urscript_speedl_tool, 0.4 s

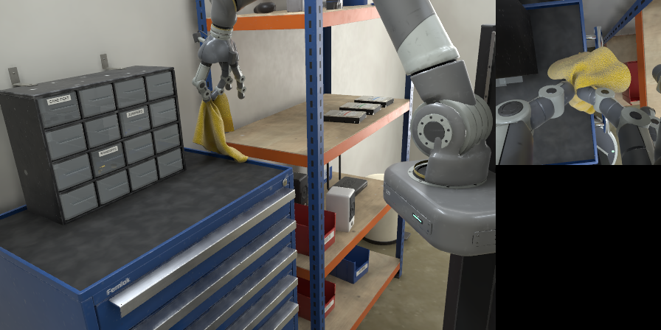R -122 238 1285, -25 93 25, 72 0 70, 1, tips 0 -17 176, 30 95 176, 0 8 177, -30 94 177. Camera 1406, -2 34 94, 100 6 0

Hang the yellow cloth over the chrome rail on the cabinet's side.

speedl(in_tool([-0.067, 0.045, 0.106, -0.07, -0.01, 0.18]), a=5)
rq_move(255)
set_thumb([0.000, 0.000, 0.000])
set_index([0.000, 0.000, 0.000])
set_middle([0.000, 0.000, 0.000])
set_ring([0.000, 0.000, 0.000])
